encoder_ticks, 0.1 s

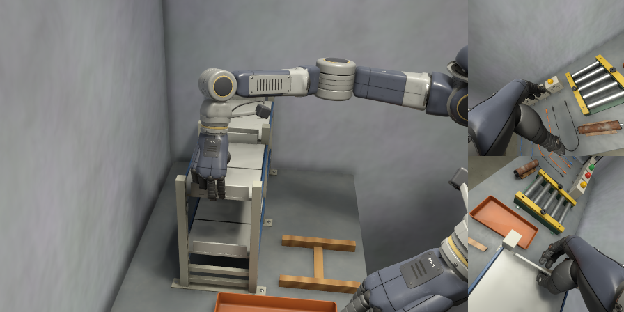R joints 19 90 -80 40 97 -86 -60, 629 -165 1142, -4 -32 -95, 17 93 -32, 16, tips 15 31 124, 24 63 125, 6 62 125, -10 39 65, -22 39 59. L joints 80 86 -46 99 82 -98 14, 434 402 1308, 0 0 -100, -100 0 0, 96, tips 15 12 123, 21 -106 124, 4 -106 125, -13 -107 122, -28 -104 102. Torso joints 724. Base. Camera 636 831 1812, -3 -86 -51, -100 3 1
2270,3069,1143,2502,3153,1066,1367,16,15,31,124,24,63,125,6,62,125,-10,39,65,-22,39,59,2957,3027,1521,3176,2981,932,2205,96,15,12,123,21,-106,124,4,-106,125,-13,-107,122,-28,-104,102,724,0,0,2048

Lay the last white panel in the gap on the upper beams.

2270,3072,1145,2502,3154,1062,1368,20,15,27,124,24,67,125,6,67,125,-10,39,65,-21,39,59,2957,3027,1521,3176,2981,932,2205,96,15,12,123,21,-106,124,4,-106,125,-13,-107,122,-28,-104,102,725,0,0,2048
